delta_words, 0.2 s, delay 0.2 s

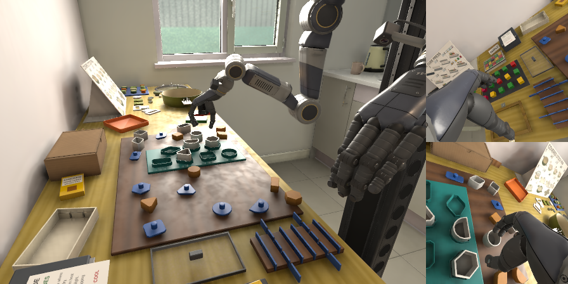R -39 325 893, 0 100 0, -91 0 41, 48, tips 15 15 125, 24 79 126, 7 78 125, -10 40 66, -21 39 59. L 212 179 299, 0 100 0, 92 0 40, 96, tips 15 12 123, 21 -106 124, 4 -106 125, -13 -107 122, -28 -104 102. Base. Camera 1278, 0 41 91, 100 1 0

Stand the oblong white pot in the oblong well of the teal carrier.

R left 62 down 7 away 84 cw 18 close 7t500503499i499497500m500497499r499500500l500500500 L away 1 B500500500
